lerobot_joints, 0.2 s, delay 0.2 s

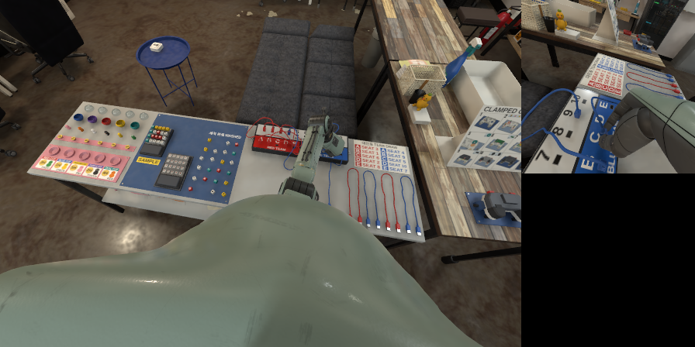R joints 8 33 55 -26 -74 100, 743 -167 69, 32 16 -93, -11 -97 -21, 2, tips 20 42 149, 21 71 150, 8 55 75, -13 52 67. Torso joints 690. Base. Camera 92 15 921, 46 10 -88, 23 -97 0
{"j1.pos": 8.0, "j2.pos": 32.9, "j3.pos": 55.0, "j4.pos": -26.1, "j5.pos": -73.8, "j6.pos": 100.1, "grip.pos": 2, "thumb_x.pos": 19.5, "thumb_y.pos": 41.8, "thumb_z.pos": 148.5, "index_x.pos": 21.5, "index_y.pos": 70.8, "index_z.pos": 149.6, "middle_x.pos": 8.3, "middle_y.pos": 54.7, "middle_z.pos": 75.3, "ring_x.pos": -13.3, "ring_y.pos": 51.7, "ring_z.pos": 67.3, "t1.pos": 689.8, "forward.pos": 0.0, "left.pos": 0.0, "turn_left.pos": 0.0}

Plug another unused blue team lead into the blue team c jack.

{"j1.pos": 5.4, "j2.pos": 28.5, "j3.pos": 58.5, "j4.pos": -34.6, "j5.pos": -69.1, "j6.pos": 107.7, "grip.pos": 0, "thumb_x.pos": 20.9, "thumb_y.pos": 50.1, "thumb_z.pos": 146.3, "index_x.pos": 22.4, "index_y.pos": 64.0, "index_z.pos": 147.7, "middle_x.pos": 8.3, "middle_y.pos": 54.7, "middle_z.pos": 75.2, "ring_x.pos": -13.3, "ring_y.pos": 51.8, "ring_z.pos": 67.2, "t1.pos": 689.7, "forward.pos": 0.0, "left.pos": 0.0, "turn_left.pos": 0.0}
